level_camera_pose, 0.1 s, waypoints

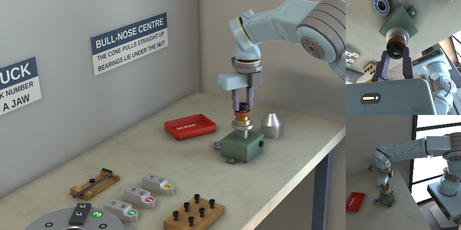R 169 534 1310, 0 100 0, 91 0 42, 29. Camera 680, -2 39 92, 100 5 0
R542633577500600500591500542029

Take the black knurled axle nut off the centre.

R541633579500600500556500583002
